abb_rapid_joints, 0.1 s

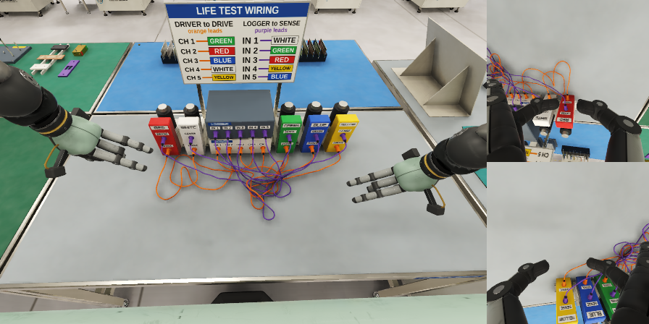R joints 83 88 -87 124 -73 -2 29, 415 -400 164, 18 14 -97, -12 99 12, 54, tips 0 -37 134, 23 103 129, 0 35 135, -23 101 131. L joints 121 70 -112 124 -78 9 46, 467 315 264, 18 -13 -97, 15 98 -11, 23, tips 0 22 129, 23 -100 131, 0 -20 130, -23 -103 129. Torso joints 776. Base. Head -2 53. Camera 128 -3 694, 60 -2 -80, -3 -100 0
T_ROB_R: MoveAbsJ [82.7,88.4,-87.2,123.9,-73.2,-2.4,28.6], vmax, fine, tool0;
T_ROB_R: g_MoveTo 54.3;
T_ROB_R: Set_thumb [0.0,-37.0,133.5];
T_ROB_R: Set_index [23.0,102.9,128.8];
T_ROB_R: Set_middle [0.0,35.0,134.8];
T_ROB_R: Set_ring [-23.0,101.0,130.7];
T_ROB_L: MoveAbsJ [121.1,69.8,-111.8,123.9,-78.0,8.9,46.4], vmax, fine, tool0;
T_ROB_L: g_MoveTo 23.4;
T_ROB_L: Set_thumb [0.0,21.5,128.5];
T_ROB_L: Set_index [23.0,-100.2,131.4];
T_ROB_L: Set_middle [0.0,-19.6,130.0];
T_ROB_L: Set_ring [-23.0,-102.6,128.9];
Set_torso [775.9];
Set_base [0.0,0.0,0.0];
Set_head [-1.9,53.1];

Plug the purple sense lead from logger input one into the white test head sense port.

T_ROB_R: MoveAbsJ [82.8,88.4,-87.1,124.1,-73.3,-2.5,28.9], vmax, fine, tool0;
T_ROB_R: Set_thumb [0.0,-36.8,133.3];
T_ROB_R: Set_index [23.0,102.2,128.6];
T_ROB_R: Set_middle [0.0,35.3,134.9];
T_ROB_R: Set_ring [-23.0,103.2,128.5];
T_ROB_L: MoveAbsJ [121.1,69.9,-111.8,124.0,-78.0,8.9,46.4], vmax, fine, tool0;
T_ROB_L: g_MoveTo 23.2;
T_ROB_L: Set_thumb [0.0,20.8,128.6];
T_ROB_L: Set_index [23.0,-103.2,128.3];
T_ROB_L: Set_middle [0.0,-19.5,130.1];
T_ROB_L: Set_ring [-23.0,-101.9,129.4];
Set_base [0.0,-0.1,0.0];
